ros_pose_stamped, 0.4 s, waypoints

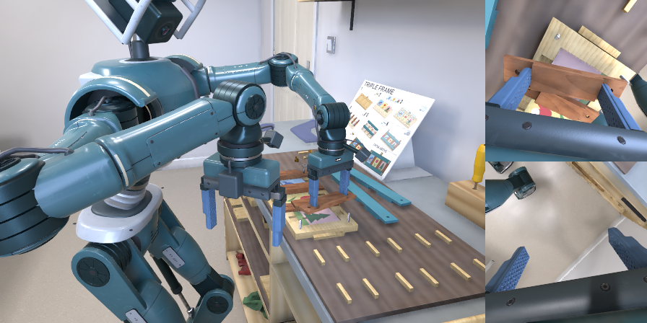R 299 -330 194, 0 0 -100, 94 -34 0, 110. L 477 8 89, 1 -1 -100, -79 -61 0, 90. Base. Camera 368 -844 515, -12 92 -36, 99 12 -2
right_pose: {position: {x: 0.2994, y: -0.3304, z: 0.1941}, orientation: {x: -0.820, y: -0.573, z: -0.001, w: 0.002}}
right_gripper: {position: 0.1100}
left_pose: {position: {x: 0.4767, y: 0.0080, z: 0.0888}, orientation: {x: 0.897, y: -0.442, z: 0.006, w: 0.001}}
left_gripper: {position: 0.0895}
base: {forward: 0.0000, left: 0.0000, turn_left: 0.000}

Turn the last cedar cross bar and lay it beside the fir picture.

right_pose: {position: {x: 0.2995, y: -0.3306, z: 0.1941}, orientation: {x: -0.820, y: -0.573, z: -0.001, w: 0.002}}
left_pose: {position: {x: 0.4643, y: -0.0306, z: 0.0883}, orientation: {x: 0.828, y: -0.561, z: 0.007, w: 0.002}}
left_gripper: {position: 0.0805}
